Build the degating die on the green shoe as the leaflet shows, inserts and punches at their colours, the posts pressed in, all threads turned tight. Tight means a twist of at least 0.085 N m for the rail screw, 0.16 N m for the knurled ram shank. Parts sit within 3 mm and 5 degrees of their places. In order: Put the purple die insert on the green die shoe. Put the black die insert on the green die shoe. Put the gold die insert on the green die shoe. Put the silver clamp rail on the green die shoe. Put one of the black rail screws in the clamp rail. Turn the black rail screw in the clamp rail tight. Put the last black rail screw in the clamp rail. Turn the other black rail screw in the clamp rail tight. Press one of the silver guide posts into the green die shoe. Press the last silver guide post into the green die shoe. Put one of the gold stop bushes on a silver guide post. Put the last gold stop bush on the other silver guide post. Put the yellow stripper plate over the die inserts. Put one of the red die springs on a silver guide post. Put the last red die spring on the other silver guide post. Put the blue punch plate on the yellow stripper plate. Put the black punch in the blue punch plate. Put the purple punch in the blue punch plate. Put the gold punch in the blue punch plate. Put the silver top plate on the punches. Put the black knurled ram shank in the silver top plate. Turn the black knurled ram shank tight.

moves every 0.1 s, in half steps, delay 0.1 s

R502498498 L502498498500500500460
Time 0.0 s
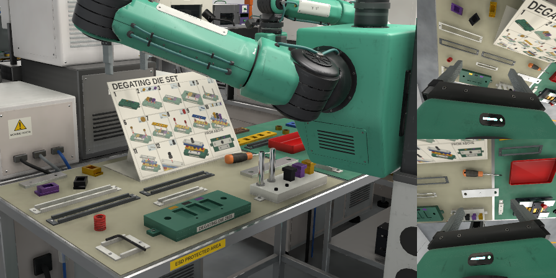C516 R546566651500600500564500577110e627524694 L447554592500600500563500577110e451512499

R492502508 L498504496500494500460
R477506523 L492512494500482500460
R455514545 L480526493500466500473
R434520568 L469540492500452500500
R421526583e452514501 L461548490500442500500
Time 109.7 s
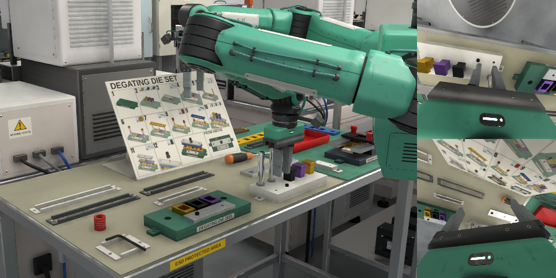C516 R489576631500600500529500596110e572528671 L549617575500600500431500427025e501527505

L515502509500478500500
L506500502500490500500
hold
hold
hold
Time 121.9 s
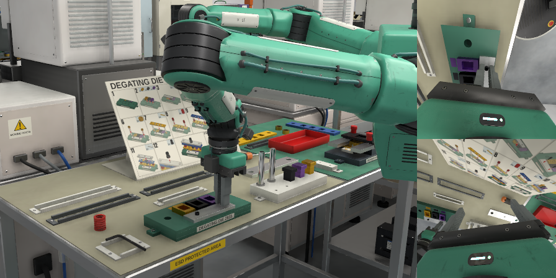C516 R489576631500600500529500596110e572528671 L509624539501600501564500423009e495528456

hold
hold
hold
L502498498500544500500
L502498498500586500500e500498506
L502498498500602502500
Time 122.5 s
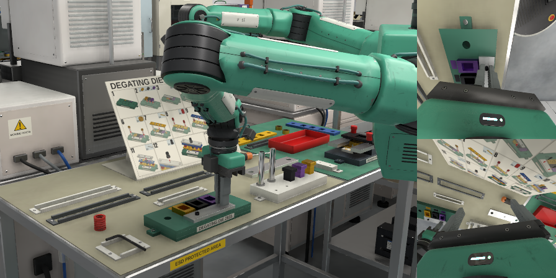C516 R489576631500600500529500596110e572528671 L509624539501600501547500412009e495528456

L502498498500604502500
L502498498500604500500
L502498498500604500500e500500502
L502498498500604500500
L502498498500604502500
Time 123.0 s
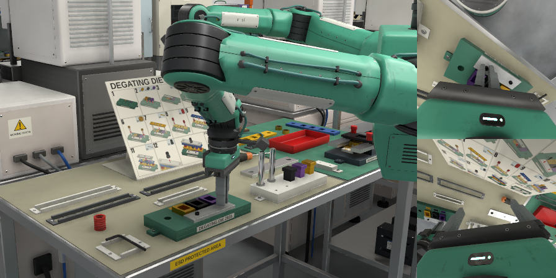C516 R489576631500600500529500596110e572528671 L509624539501600501454501411009e495528456

L502498498500604502500
L502498498500602500500e498504502
L502498498500604500500
L502498498500604500500e500500502
L502498498500604500500
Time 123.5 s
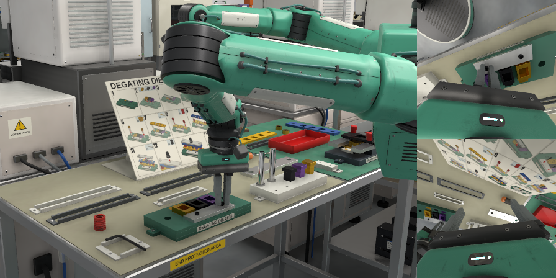C516 R489576631500600500529500596110e572527672 L509624539500600501401500488009e495528456

L502498498500604500500
L502498498500602500500e500498504
L502498498500602502500
L502498498500604502500
L502498498500604500500
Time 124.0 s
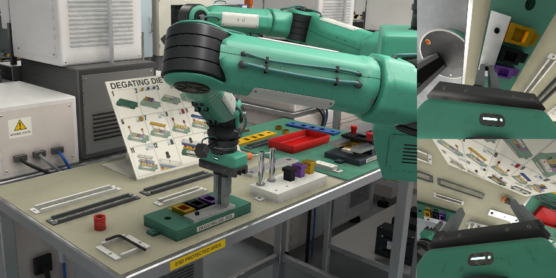C516 R489576631500600500529500596110e572528671 L509624539500600501434499575009e495528456

L502498498500604500500e498504502
L502498498500604500500
L502498498500602500500
L502498498500604502500e500502502
L502498498500604502500
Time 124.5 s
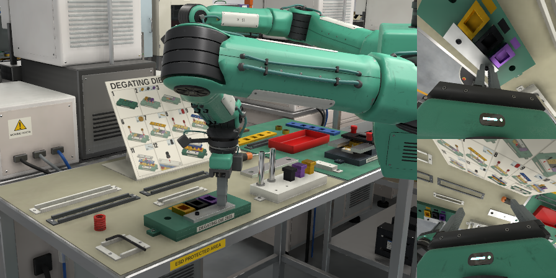C516 R489576631500600500529500596110e572527672 L509624539501600501525499597009e495529456

L502498498500604500500e500498504
L502498498500602500500
L502498498500604502500
L502498498500604502500
L502498498498596500500e500498508
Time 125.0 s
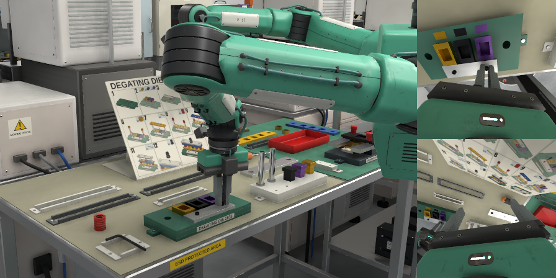C516 R489576631500600500529500596110e572528672 L509624539500600501594499533009e495529456

L502498498498562500500
hold
hold
hold
L502498498500488500510
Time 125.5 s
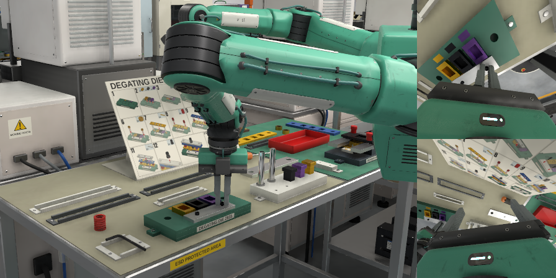C516 R489576631500600500529500596110e572528671 L509624539501600501600499497009e495528456

L502498498500470500505
L502496498500436500500
L502498498500402500500
L502498498500388500500e500496502
L502498500500384500500
